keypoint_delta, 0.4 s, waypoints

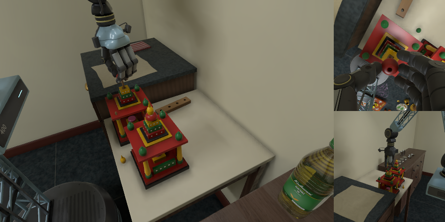R -202 314 627, 0 100 0, 82 0 -57, 31, tips 0 -26 176, 30 23 177, 0 28 178, -30 22 177. Base. Camera 1364, -4 63 77, 100 7 0

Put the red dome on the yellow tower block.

R500522500515501489491500506t500503499i500501500m500495499r500501500 B500500500
